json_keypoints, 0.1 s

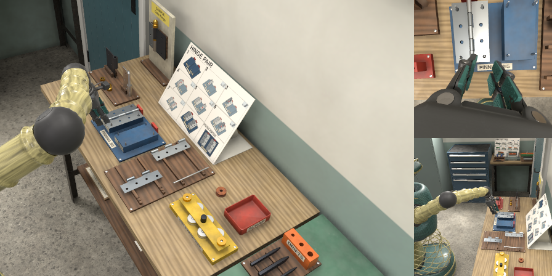R 774 -144 92, 33 -7 -94, -55 -83 -13, 34. Base. Camera 20 -1196 1216, 59 43 -69, 65 -75 9
{"arm": {"points": [733.8, -135.4, 205.2, 788.5, -121.4, 96.0, 758.9, -166.0, 88.8]}, "base": [0.0, 0.0, 0.000]}

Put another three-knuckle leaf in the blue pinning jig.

{"arm": {"points": [746.7, -170.6, 204.5, 808.5, -160.3, 98.3, 764.5, -193.0, 84.6]}, "base": [-0.1, 0.0, 0.000]}
